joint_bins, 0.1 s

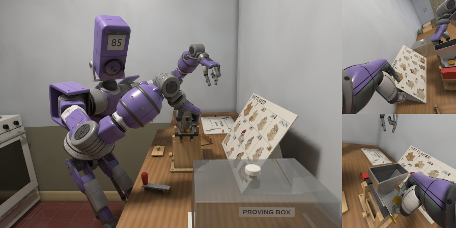R joints 105 25 -48 90 88 -87 2, 523 0 181, -21 12 -97, 47 88 0, 13, tips 15 27 124, 15 67 126, 6 43 74, -10 40 66. L joints 147 80 -79 103 102 -77 2, 488 339 317, 18 -8 -98, -89 41 -20, 20, tips 15 -22 124, 16 -71 126, 6 -43 74, -10 -40 66. Torso joints 372. Base. Camera 911 -657 437, -55 79 -25, 83 56 -6

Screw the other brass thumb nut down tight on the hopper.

128 128 128 128 128 128 129 25 128 128 128 128 128 128 128 128 128 128 128 128 128 128 128 128 128 128 128 53 128 128 128 128 128 128 128 128 128 128 128 128 128 128 128 128
